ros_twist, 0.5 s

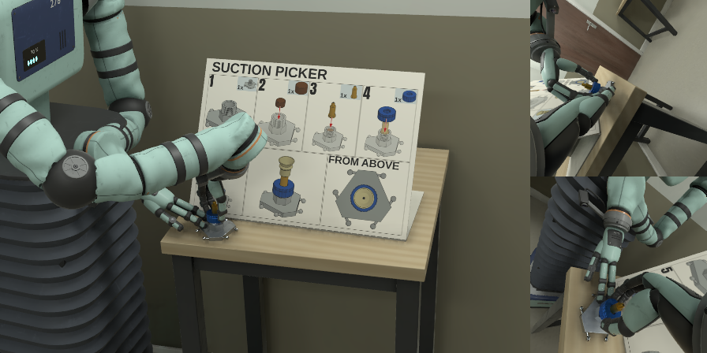R 405 0 43, 1 0 -100, -78 63 0, 31, tips 13 16 104, 20 59 105, 5 60 105. L 305 6 -15, 11 24 -97, -99 -1 -11, 25, tips 47 -87 63, 23 -121 81, 4 -129 86. Base. Camera 1040 -1273 827, -34 82 -45, 93 36 -5

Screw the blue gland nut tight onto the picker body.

right_twist: {linear: {x: -0.001, y: -0.002, z: -0.001}, angular: {x: -0.01, y: 0.00, z: -2.05}}
right_gripper: {position: 0.013}
right_thumb: {thumb_x: 0.001, thumb_y: 0.027, thumb_z: -0.004}
right_index: {index_x: -0.002, index_y: -0.008, index_z: -0.001}
right_middle: {middle_x: 0.000, middle_y: -0.014, middle_z: -0.002}
left_twist: {linear: {x: 0.000, y: -0.001, z: 0.000}, angular: {x: 0.00, y: 0.00, z: 0.00}}
left_gripper: {position: 0.010}
left_thumb: {thumb_x: 0.000, thumb_y: 0.000, thumb_z: 0.000}
left_index: {index_x: 0.000, index_y: 0.000, index_z: 0.000}
left_middle: {middle_x: -0.002, middle_y: 0.000, middle_z: 0.001}
cmd_vel: {linear: {x: 0.000, y: 0.000}, angular: {z: 0.002}}
